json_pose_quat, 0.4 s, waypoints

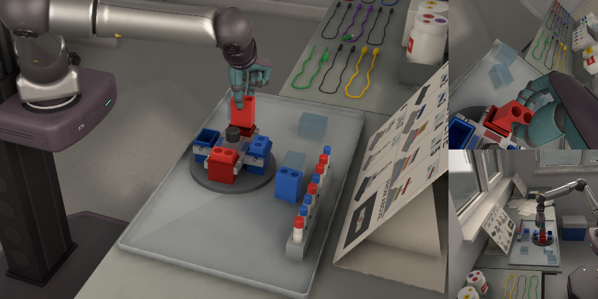R 525 50 145, 0 0 -100, -2 100 0, 23, tips 15 27 124, 24 64 126, 6 65 125, -10 43 56, -22 41 51. Base. Camera 882 -968 778, -30 76 -58, 93 36 -1
{"arm": {"position": [0.525, 0.050, 0.145], "rotation": [0.001, 0.011, -1.000, 0.000], "gripper": 0.023, "thumb": [0.015, 0.027, 0.124], "index": [0.024, 0.064, 0.126], "middle": [0.006, 0.065, 0.125], "ring": [-0.010, 0.043, 0.056], "little": [-0.022, 0.041, 0.051]}, "base": [0.000, 0.000, 0.000]}

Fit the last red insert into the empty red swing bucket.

{"arm": {"position": [0.522, 0.051, 0.141], "rotation": [0.003, 0.010, -1.000, -0.001], "gripper": 0.008, "thumb": [0.018, 0.057, 0.112], "index": [0.022, 0.048, 0.120], "middle": [0.005, 0.050, 0.119], "little": [-0.021, 0.041, 0.051]}}
